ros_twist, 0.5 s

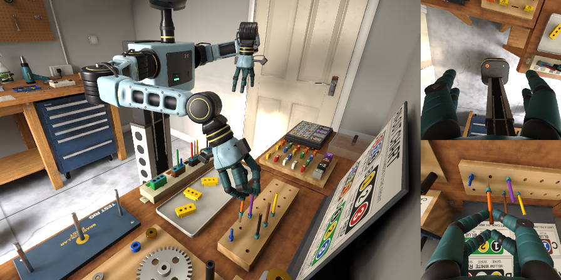R 636 -464 151, 57 -5 -82, 7 100 0, 2, tips 19 -9 130, 19 9 132, -19 5 125, -19 -5 126. L 408 68 262, 0 0 -100, 0 -100 0, 112, tips 19 66 131, 19 -66 131, -19 -66 131, -19 66 131. Base. Camera 738 -850 482, -42 78 -46, 88 48 2

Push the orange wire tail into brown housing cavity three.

right_twist: {linear: {x: -0.171, y: 0.071, z: 0.024}, angular: {x: 0.01, y: -0.01, z: 1.05}}
right_gripper: {position: 0.000}
right_thumb: {thumb_x: 0.000, thumb_y: 0.000, thumb_z: 0.000}
right_index: {index_x: 0.000, index_y: 0.000, index_z: 0.000}
right_middle: {middle_x: 0.000, middle_y: 0.000, middle_z: 0.000}
right_ring: {ring_x: 0.000, ring_y: 0.000, ring_z: 0.000}
left_twist: {linear: {x: 0.000, y: 0.000, z: 0.000}, angular: {x: 0.00, y: 0.00, z: 0.00}}
left_gripper: {position: 0.112}
left_thumb: {thumb_x: 0.000, thumb_y: 0.000, thumb_z: 0.000}
left_index: {index_x: 0.000, index_y: 0.000, index_z: 0.000}
left_middle: {middle_x: 0.000, middle_y: 0.000, middle_z: 0.000}
left_ring: {ring_x: 0.000, ring_y: 0.000, ring_z: 0.000}
cmd_vel: {linear: {x: 0.000, y: 0.000}, angular: {z: 0.000}}
